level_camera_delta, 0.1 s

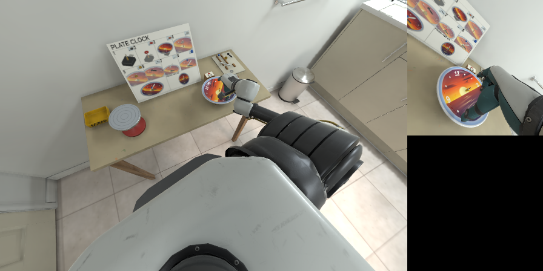R 103 560 533, -10 94 31, -35 -33 88, 71, tips 15 -12 123, 15 106 124, 6 43 75, -10 40 70, -21 38 63. Base. Head -35 65. Camera 1505, 0 91 42, 100 0 0

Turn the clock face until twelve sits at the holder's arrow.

R496505520486486493500t500500500i500501500m500500499r500500498l500500499 E501500
